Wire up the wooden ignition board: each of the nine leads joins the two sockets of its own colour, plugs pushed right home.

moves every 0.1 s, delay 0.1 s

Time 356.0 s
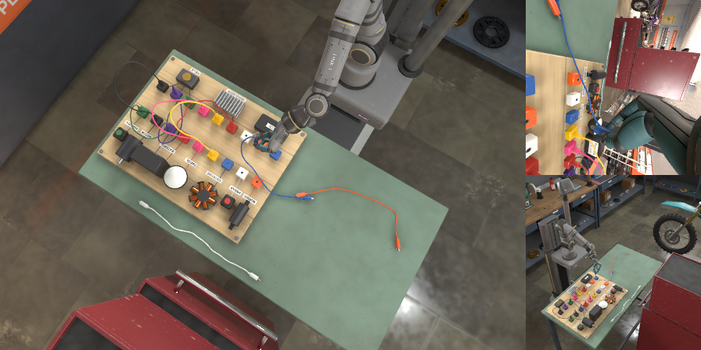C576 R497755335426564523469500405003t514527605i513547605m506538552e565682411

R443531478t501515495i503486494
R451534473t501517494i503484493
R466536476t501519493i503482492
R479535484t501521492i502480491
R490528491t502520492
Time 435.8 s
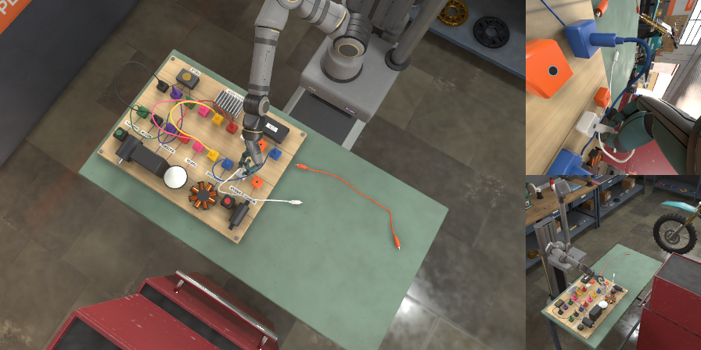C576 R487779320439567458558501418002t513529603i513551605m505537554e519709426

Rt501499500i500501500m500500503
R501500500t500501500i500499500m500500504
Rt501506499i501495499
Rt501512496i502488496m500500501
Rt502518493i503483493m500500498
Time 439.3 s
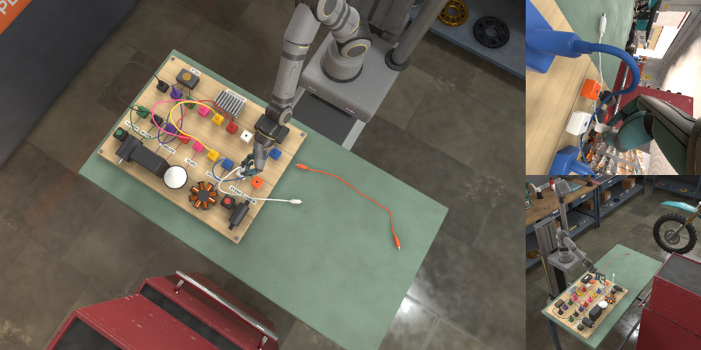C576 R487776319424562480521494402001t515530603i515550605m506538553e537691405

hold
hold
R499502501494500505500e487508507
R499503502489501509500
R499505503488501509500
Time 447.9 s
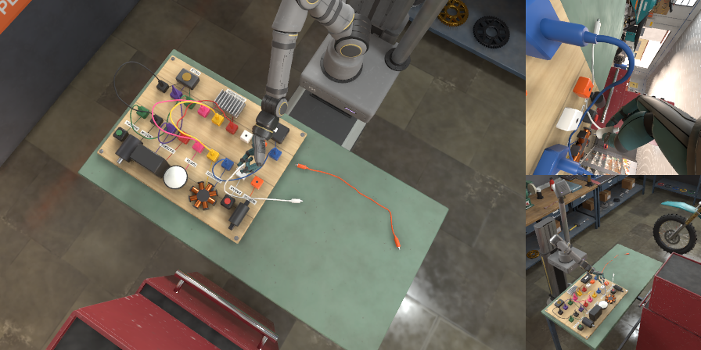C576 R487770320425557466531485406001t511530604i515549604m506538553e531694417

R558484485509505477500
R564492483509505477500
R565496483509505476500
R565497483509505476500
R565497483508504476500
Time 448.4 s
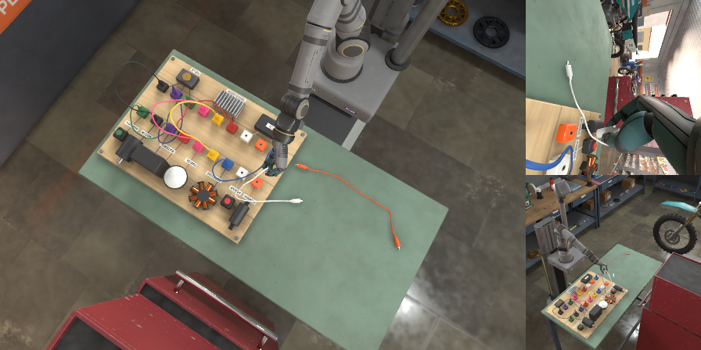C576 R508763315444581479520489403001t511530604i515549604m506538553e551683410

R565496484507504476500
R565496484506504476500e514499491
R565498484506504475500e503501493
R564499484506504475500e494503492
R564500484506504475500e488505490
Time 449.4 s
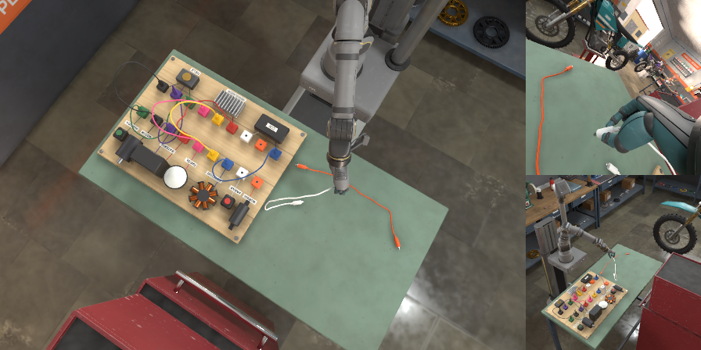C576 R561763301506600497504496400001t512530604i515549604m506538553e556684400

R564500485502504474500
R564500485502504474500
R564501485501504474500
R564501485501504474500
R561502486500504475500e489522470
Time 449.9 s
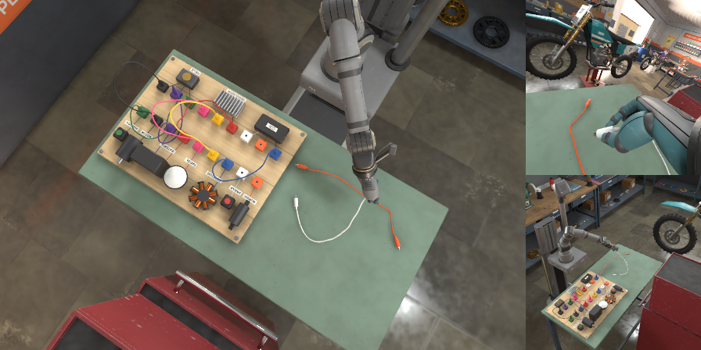C576 R588763294540592498498499400001t512530604i515549604m506538553e550689391

R551506488500503479500e484526472
R538511491500502483500e479529474
R529514494499502486500e477532476
R523516495499502487500e476535478
R517518496499502487500e479534481
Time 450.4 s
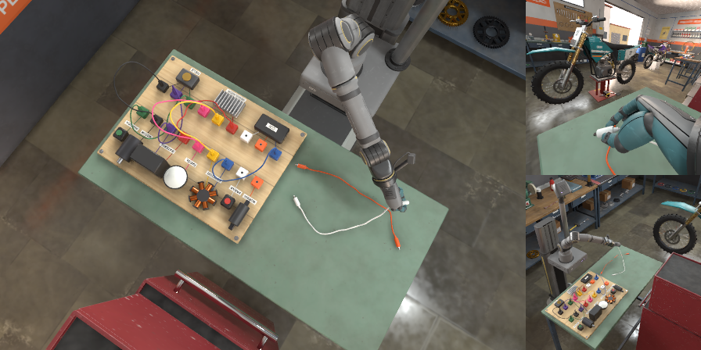C576 R608766289563578496494500400001t512530604i515549604m506538553e544699380

R509521498499502488500e481532485
R504525500499501489500e478537487
R501527501499501490500e471548489
R499528500499501490500e468559491
R498532499499502490500e470568493
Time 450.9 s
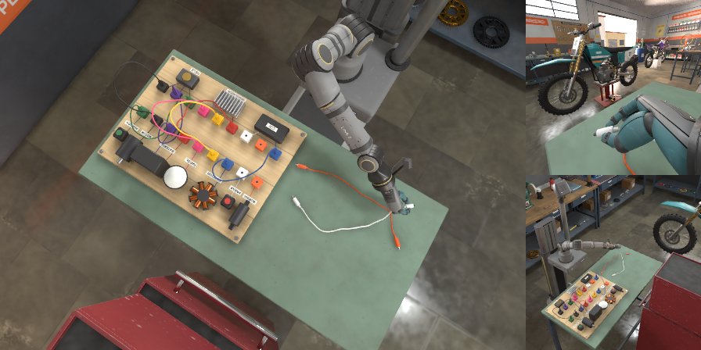C576 R613774288574567494492500400001t512530604i515549604m506538553e534713374

R498536499499502492500e476569496
R499535500499501494500e484558498
R499531500e491544499
R499524501e498524498
R499519501t503518493i501484493e500514498
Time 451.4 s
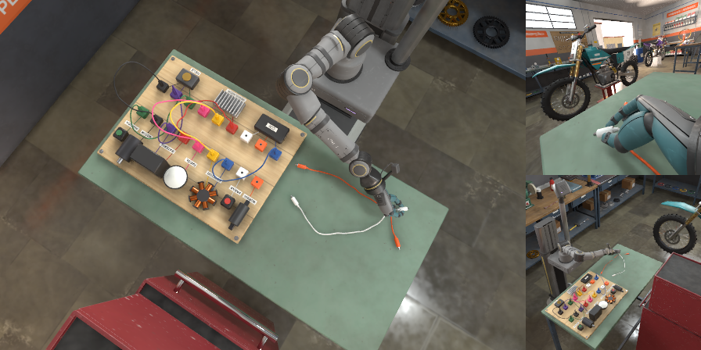C576 R613787288581559492490500401001t512530604i515549604m506538553e525737372

R500512501t502512496i500489496m500499502e500506498
Rt501501499i499500499m500500504e501501499
Rt501493501i499508501m500499507
Rt501492501i499509501m500499505
Rt501492501i500508501m500500503
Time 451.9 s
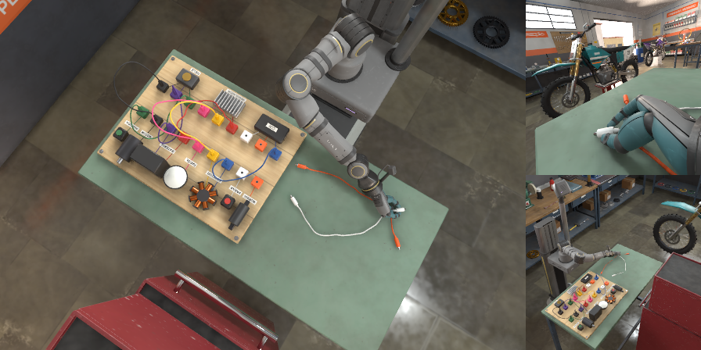C576 R613792288581558492490500401004t512527604i513552604m506537557e526740372

Rt500496500i500503500m500500502
Rt500499500
R499499500t500498500i500501500m500500502
R499495500
R499489500
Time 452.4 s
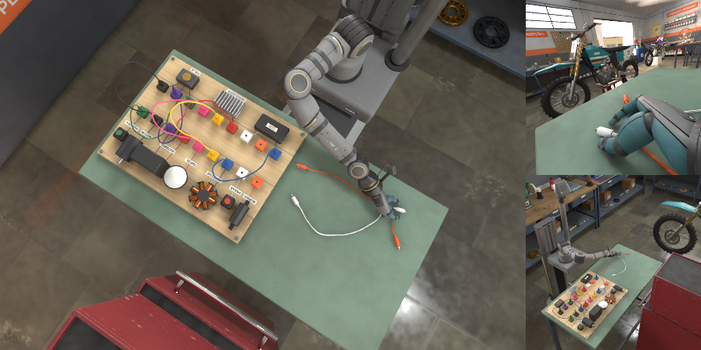C576 R613792288581559492490500401015t513520605i513559605m506536561e526740372

R499480500500500501500
R500471500500500502500
R500459500500500506500
R501451501501500510500
R501450500501500511500e539416511
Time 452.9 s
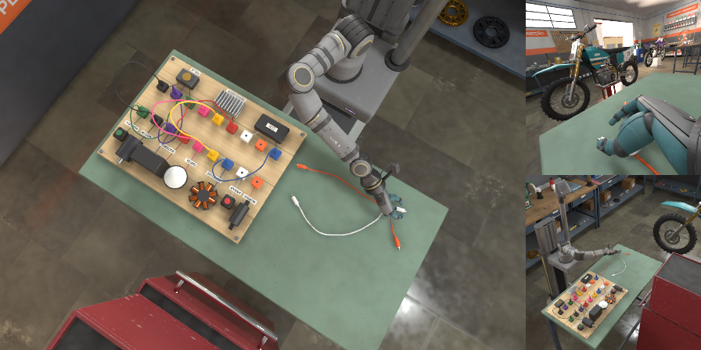C576 R613784288579560492490500401016t513519605i513560605m506537562e527730372

R501454499501501511500e531437513
R501465499500501508500
R500477501
hold
R499495501
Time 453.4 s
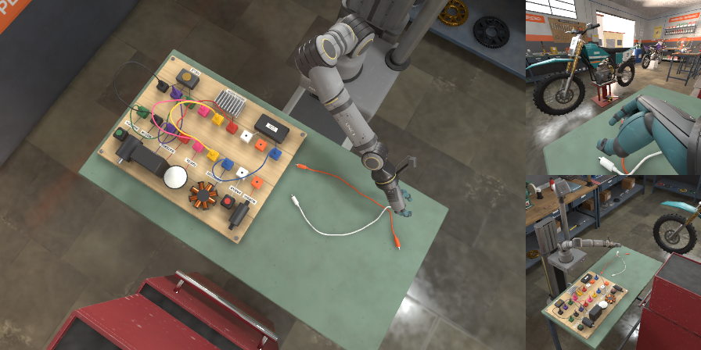C576 R613769288571570492489499401016t513519605i513560605m506537562e537708376

hold
hold
hold
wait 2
R493478500e484510506
R486457501
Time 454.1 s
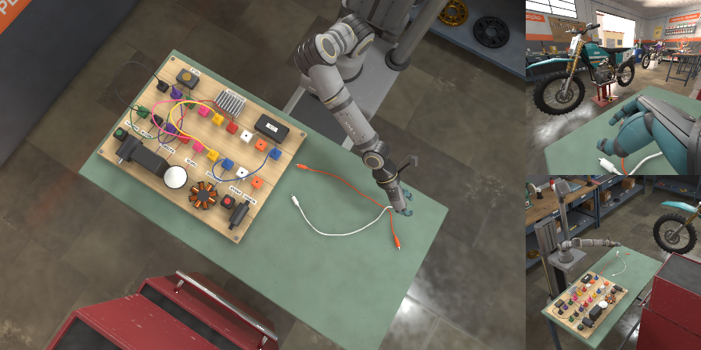C576 R613768288570571492489499401016t513519605i513560605m506537562e537708376

R479438502
R478435504
R484451504
R491472502
R496489501
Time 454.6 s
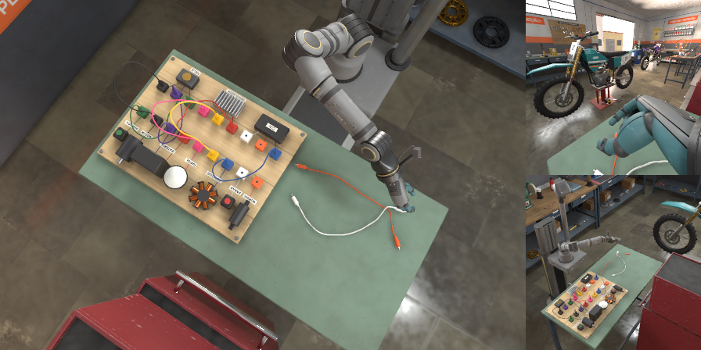C576 R607748289570571492489499401016t513519605i513560605m506537562e529711382

hold
hold
hold
B500504500
B500516500
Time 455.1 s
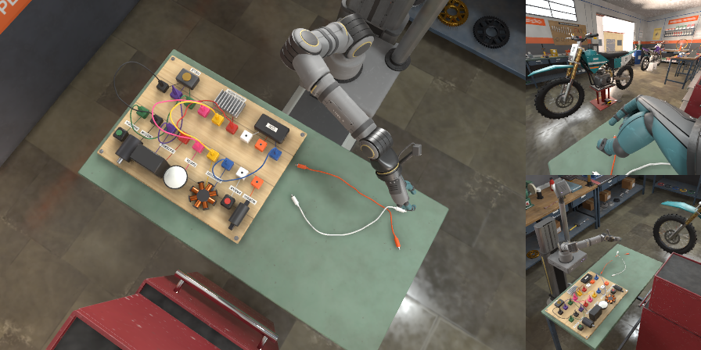C576 R606745289570571492489499401016t513519605i513560605m506537562e528711383

B499529500
B499535501
B499528501
hold
hold
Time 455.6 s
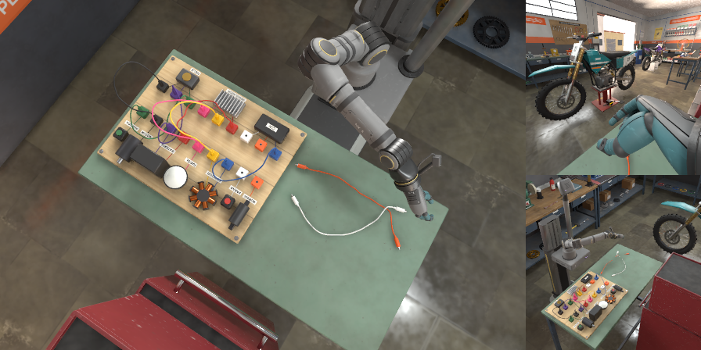C576 R618746281570571492489500401016t513519605i513560605m506537562e539711376

hold
hold
hold
hold
hold
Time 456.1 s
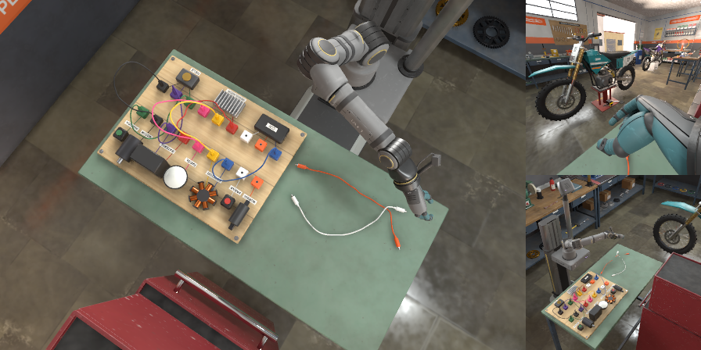C576 R617746282570571492489499401016t513519605i513560605m506537562e539711376

hold
R498497499499501500500
R496492497497502499500
R492483495495504499500
R488474492492506498500
R484465491489508498500e509474519
R482457490486510497500
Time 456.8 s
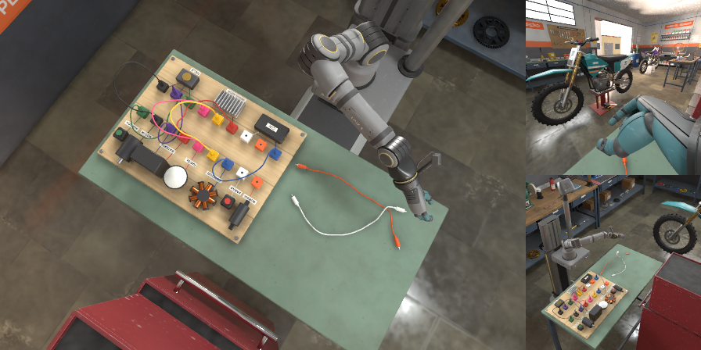C576 R615742281571570487486495401016t513519605i513560605m506537562e540709378

R482450491484510497500
R484445493482509497500
R487443496481508497500
R491443500481506498500
R497447504481504498500
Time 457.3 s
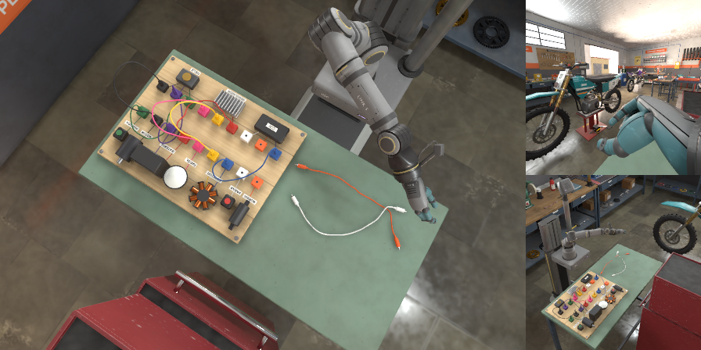C576 R609722276570562463473475407016t513519605i513560605m506537562e546695388

R503454507482501499500e558463532
R509464509485498501500e567468529
R515476510489496502500e571475522
R519491510493493503500e575484515
R521506509498492504500e577492507
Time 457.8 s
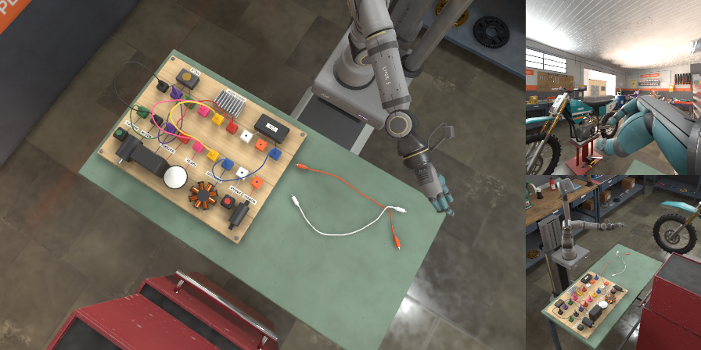C576 R610704278569552449472454415016t513519605i513560605m506537562e568682400

R520521508503491505500e576500499
R518534507508491505500e573507491
R513546506513491505500e569514484
R507554506517492504500e563520479
R501559506519494504500e556525475
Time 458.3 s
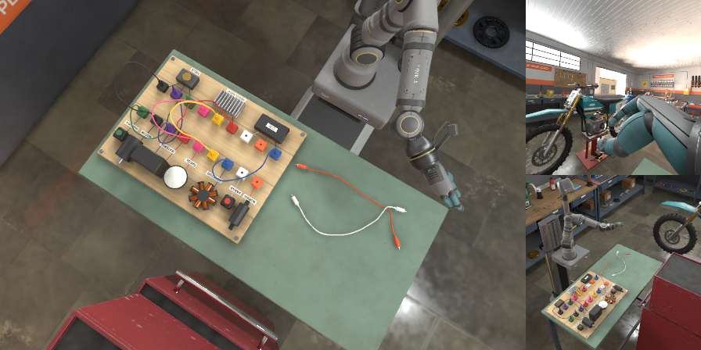C576 R618712282571558459485456411016t513519605i513560605m506537562e598681399

R496560506521496503500e548528473
R492558507521498503500e540529473
R489554507521499502500e533528474
R487547508519500501500e526526476
R487540508517501500500e520523479
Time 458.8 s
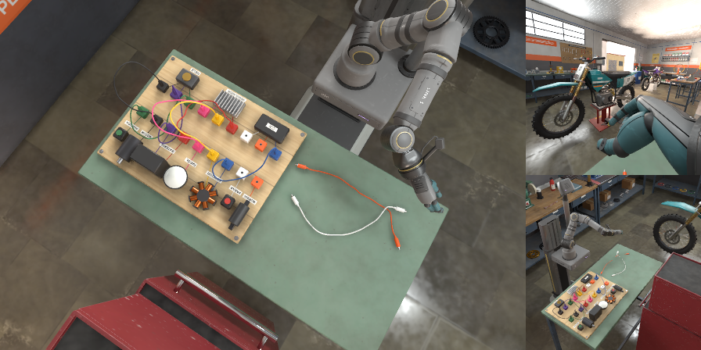C576 R618735285570568481491482402016t513519605i513560605m506537562e616691388

R488531507513501500500e514519484
R490522505509501500500e509514489
R494512503505501500500
R496505501
hold
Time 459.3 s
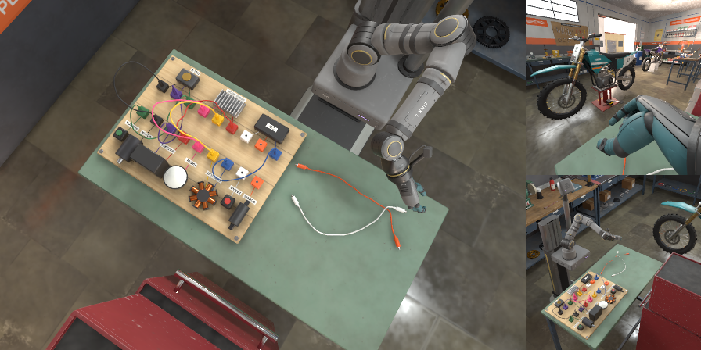C576 R614748288571570492490499401016t513519605i513560605m506537562e622699382

hold
hold
hold
hold
R498499501
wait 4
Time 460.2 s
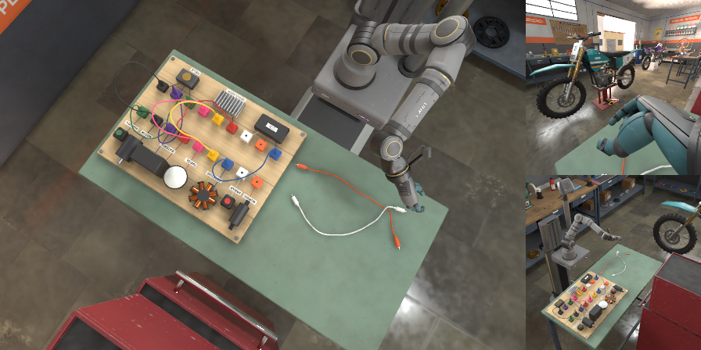C576 R613748288570571492490500401016t513519605i513560605m506537562e622699382

R499517500
R499534500
R498546500e506514485
R498545500e506516484
R498537500
R499528500
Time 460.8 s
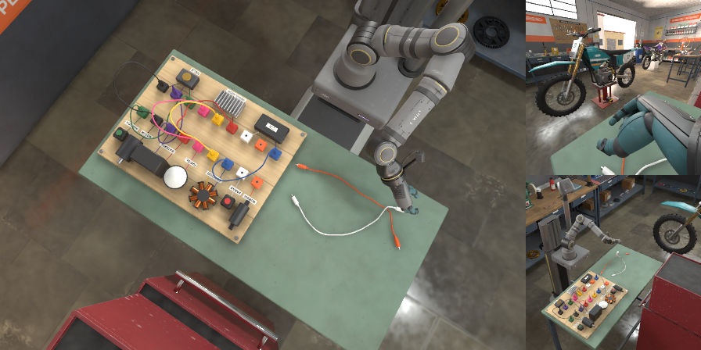C576 R613760288571570492490500401016t513519605i513560605m506537562e623702378

R498518500
R499510501
R499505501
hold
hold
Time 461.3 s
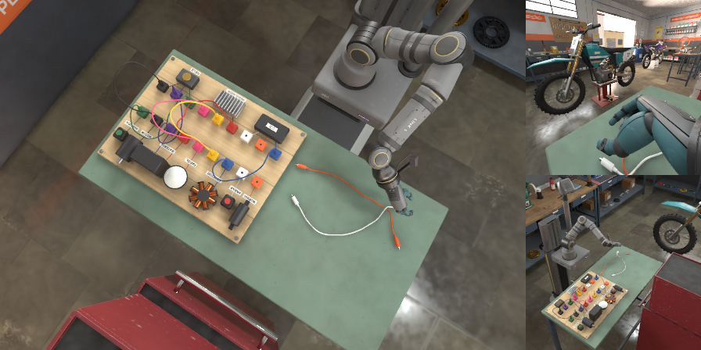C576 R613768288571571492490500401016t513519605i513560605m506537562e624705375

hold
hold
R499503501501503504500
R499508501501506508500
R500514502502510514500
R501519503503513517500e524511522
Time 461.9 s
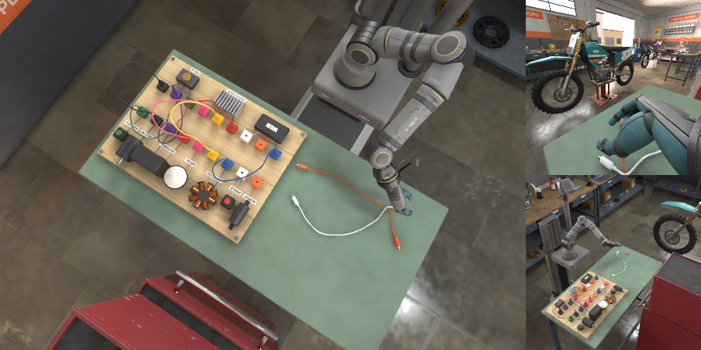C576 R613769288568573491487500401016t513519605i513560605m506537562e625705376

R502522503504514519500e527514525
R502523503505515520500e526517524
R502523502505516520500e524518522
R502523502506515519500e521519519
R501525501504511514500
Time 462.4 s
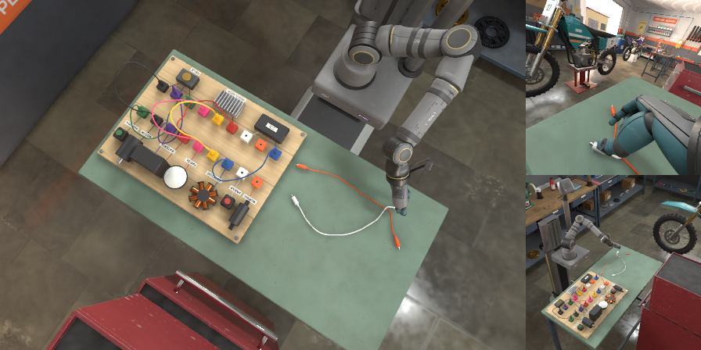C576 R614778289546588486469501405016t513519605i513560605m506537562e634710385

R500527501502506509500
R499524500501503504500
R499518500
R499512500
R499507500
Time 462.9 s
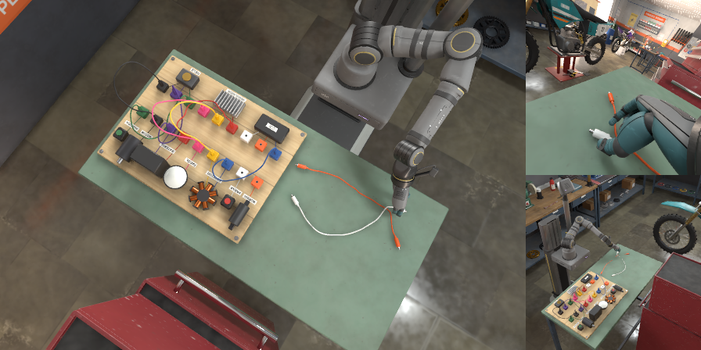C576 R614787289533593486460500409016t513519605i513560605m506537562e639716386

R499504500
hold
hold
hold
hold
R498503500498498493500e499503494
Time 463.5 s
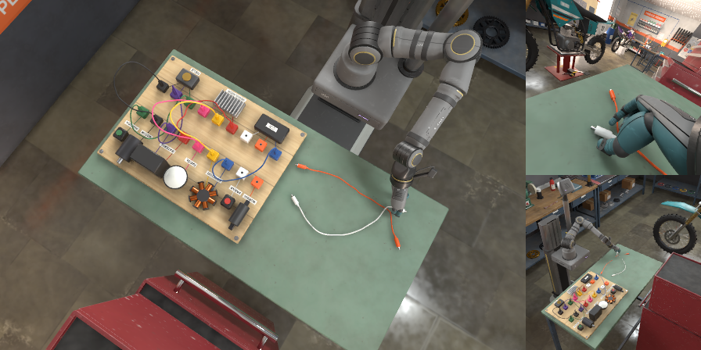C576 R614790289533593486459500409016t513519605i513560605m506537562e639717386

R497506500495495486500
R495508500493494480500
R495508500492493478500
R495508499491493477500e490511472
R496508499492493478500e489513471
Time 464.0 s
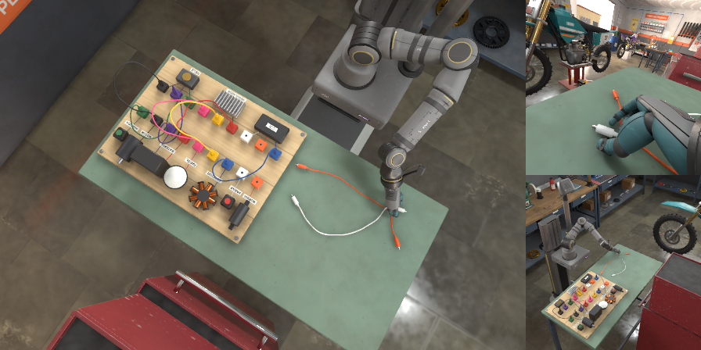C576 R614792289552584482466501406016t513519605i513560605m506537562e637718381

R496505499494495484500
hold
Rt499504500i500498500
Rt498506499i499496500
R500502500
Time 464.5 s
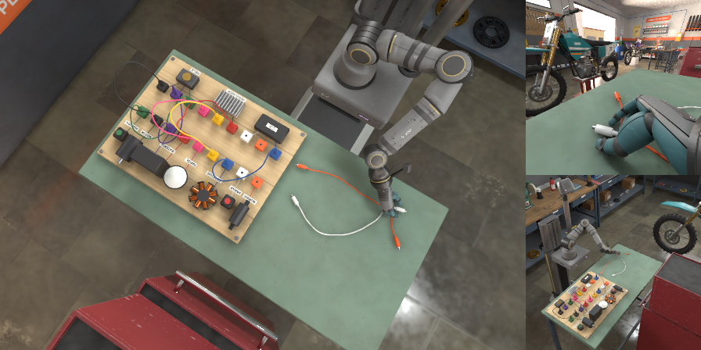C576 R613793289566572479471500404016t514519605i513558605m506537562e634721373

Rt499506500i500496500
Rt499504500i500495500
Ri500494500
Rt499504500i500494500
Rt499504500i500493500
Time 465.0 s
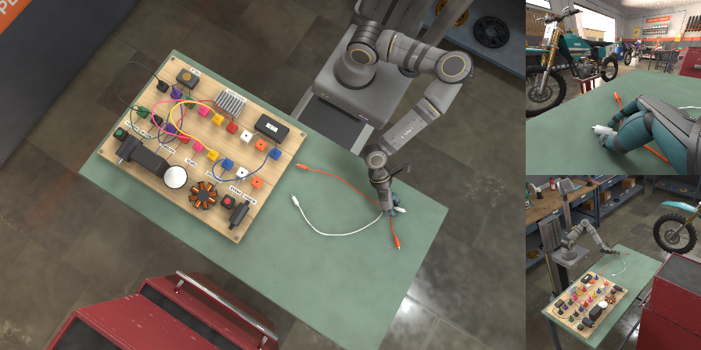C576 R613792289566572479471499404008t514525605i513555606m506537562e634721373

Rt499504500i500492499
Rt499505500i501491499
Rt499502500i500494499
Rt500508497i502489496
Rt501515494i503482493m500500497
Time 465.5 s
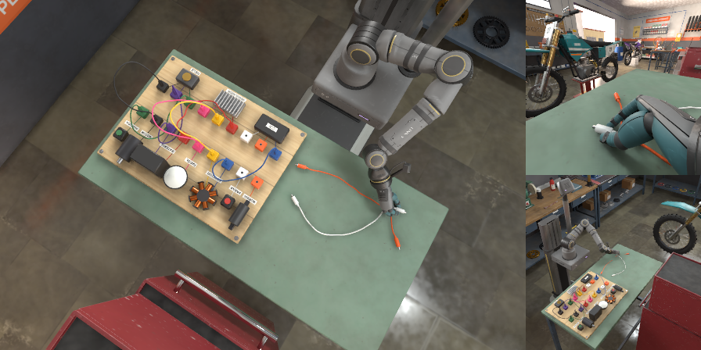C576 R613792289566572479471499404002t514529605i513551607m506537562e634721373

Rt501521491i504478490
hold
Rm500500497
hold
hold
R500498501m500500497
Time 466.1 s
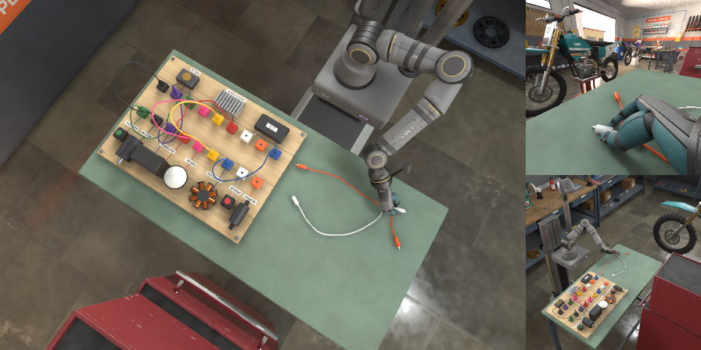C576 R613793289566572479471499404001t514530604i513549606m506537557e634721373

R500492501
R499482501
R497471500500500501500t501514495i503484494m500500498e498483510
R494459500501498505500t501509497i502489496m500501498e497478514
R491449500503496510500e497475518
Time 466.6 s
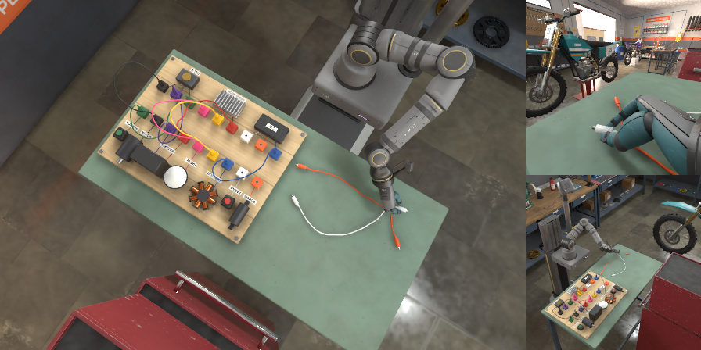C576 R613787289565573480471500404001t513530604i514549606m506537554e633718375

R486439500504495514500e495473520
R481432501504494517500e494475519
R478429501504494519500e494480516
R477428501504494520500t501511497i502488496e494484511
R477428501504494520500e494488506
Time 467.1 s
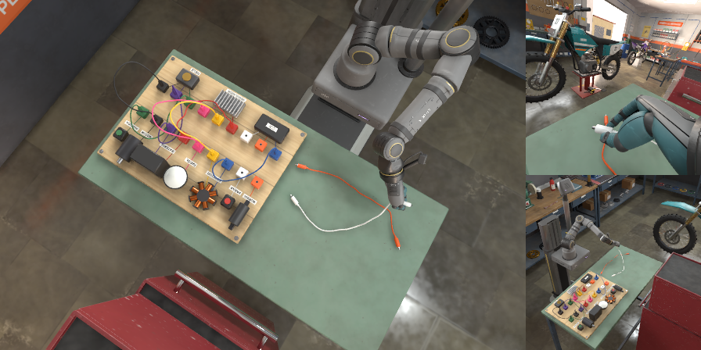C576 R607763289551585488478500402002t513529604i513549606m506538553e632709382

R477428501504494520500t500510497i501489497e493491500
R476428501503493520500t501512496i502487495
R476428501503493520500t501514495i502485494
R476428501502493520500t501516494i503483493
R477429502502494520500t502518493i504481492
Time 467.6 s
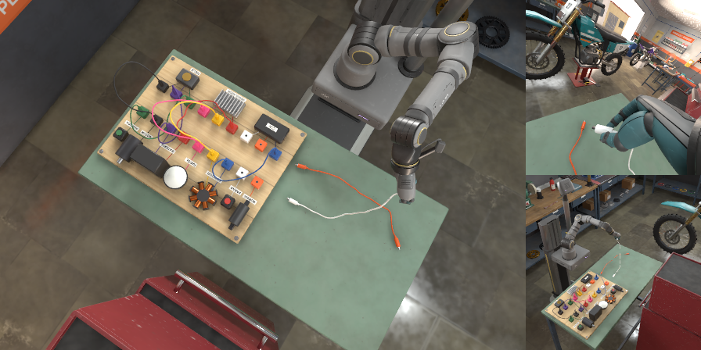C576 R597735290526596496487500401002t513529604i513549606m506538553e629705383

R477429502501494520500t502520492i504480491
R477429502501494520500i504479491
R476429501501494520500
R475436502501494520500t502520492
R472465503500493520500
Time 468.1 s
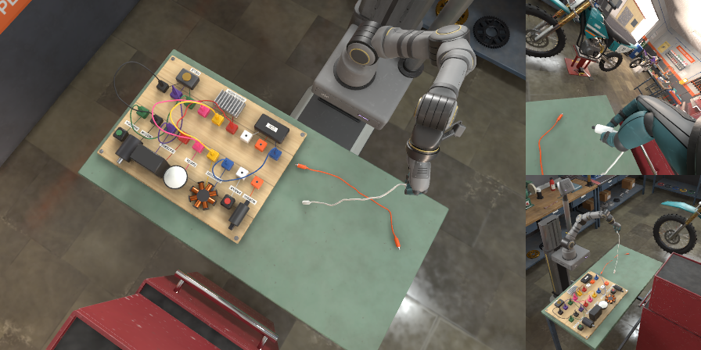C576 R588707291499600500496500400001t513530604i513549606m506538553e620700377

R468500505499493520500
R466532506499493520500
R465552508499493520500
R463560509499494520500t502518493i504481492
R461562511498494520500t502520492i504479491
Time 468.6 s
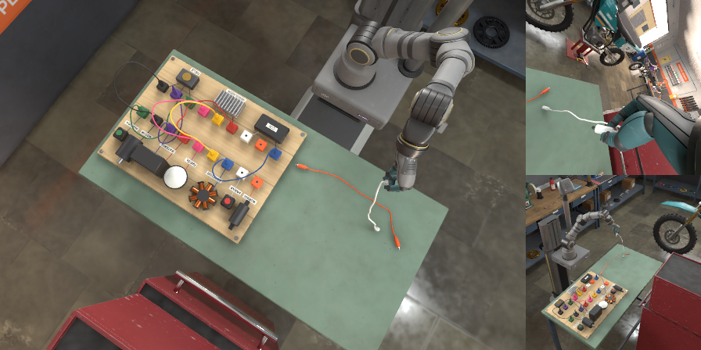C576 R575711293472596498505500400001t513530604i513549606m506538553e620701377

R457558514498494520500
R452552518498494520500
R446542524497494520500
R441533528497494520500
R438524532497494520500
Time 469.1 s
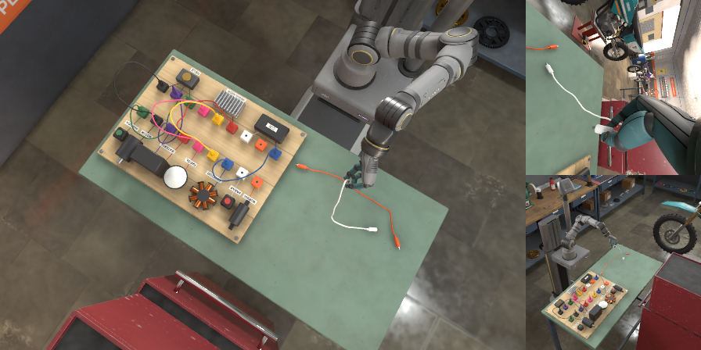C576 R556732299448585492514499401001t513530604i513549606m506538553e629707381

R436519534497494520500
R435516534497495516500e479475506
R434515534498497511500e470471502
R433514534t502517493i504482492
R433514533t501511496i502488495
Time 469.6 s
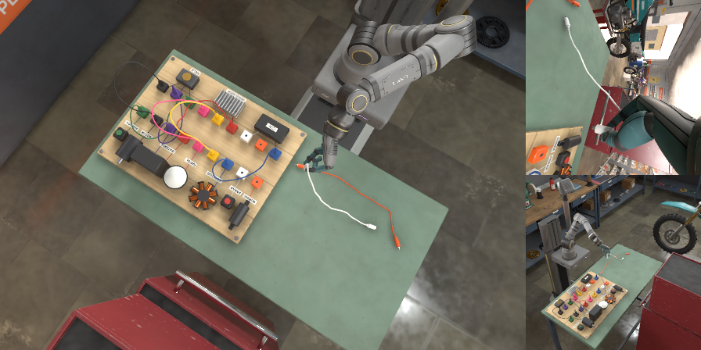C576 R531739313432571485521499402001t513530604i513549606m506538553e624700384

R432514530t501509497i502490497
R432516525
R431517514500500501500t501511496i502488496
R431520503t501513496i502485495
R437527491t501515495i502483494e438503471
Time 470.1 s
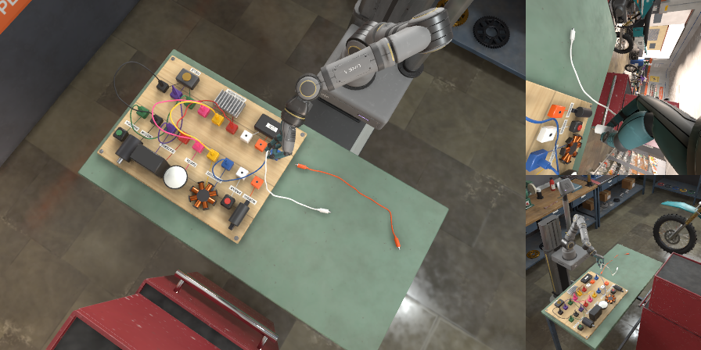C576 R505745323431571485521500402002t513529604i513549606m506538553e603689381

R446536485t501516494i503482493e448518460
R463549485t502519493i504480492
R478557490t502520492i504478490
R490556496
R496549499
